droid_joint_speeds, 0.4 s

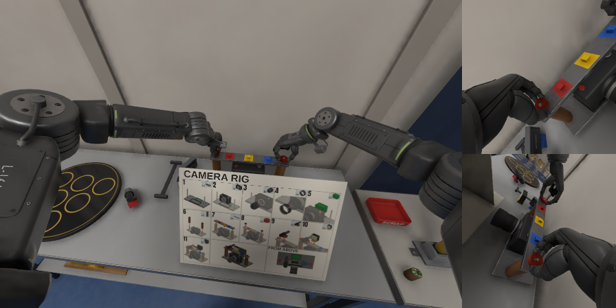R joints 85 32 -98 62 120 -53 -54, 625 -128 949, 0 -1 -100, 30 95 -1, 20, tips 10 23 104, 20 55 105, 5 56 105, -8 34 53, -17 33 48. L joints 100 30 -121 87 64 -42 64, 626 121 950, -1 1 -100, -98 19 1, 19, tips 15 -26 104, 19 -57 105, 4 -58 105, -8 -33 51, -17 -33 46. Torso joints 754. Base. Camera 137 9 1428, 71 8 -70, 11 -99 0

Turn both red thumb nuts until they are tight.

[0.43, 0.04, -0.71, 0.53, -0.75, 0.70, 1.91, 0.96, 0.002, 0.005, -0.001, 0.000, 0.000, 0.000, 0.000, 0.000, 0.000, 0.000, 0.000, -0.003, -0.001, 0.000, -0.005, -0.04, 0.04, 0.03, -0.14, 0.55, 0.22, -0.95, 0.95, 0.000, 0.000, 0.000, 0.000, 0.000, 0.000, 0.000, 0.000, 0.000, 0.000, -0.002, -0.007, -0.001, -0.003, -0.004, 0.001, 0.000, 0.000, 0.000]
